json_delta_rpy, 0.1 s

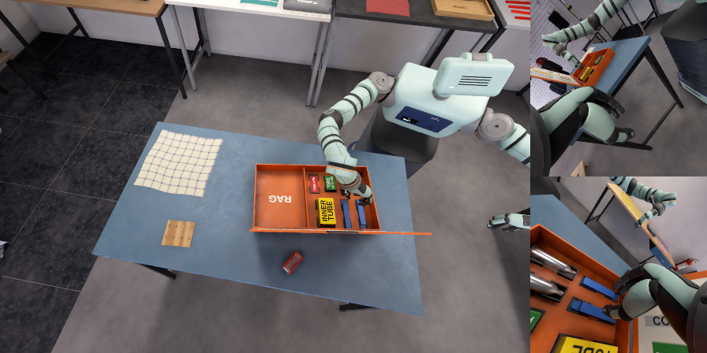R 667 -150 100, 2 0 -100, -13 99 0, 28, tips 13 19 104, 18 60 105, 3 59 105. L 539 307 90, -1 0 -100, -11 99 0, 29, tips 12 -19 105, 18 -60 105, 3 -60 105. Base. Camera 1126 -279 879, -45 -21 -87, -45 89 2

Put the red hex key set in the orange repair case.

{"right": {"position": {"x": 0.1, "y": 0.4, "z": 0.0}, "grip": 0.36}, "left": {"position": {"x": 0.1, "y": 0.4, "z": -0.2}, "grip": 0.35}, "base": {"forward": 4.4, "left": 29.4, "turn_left": -2.5}}
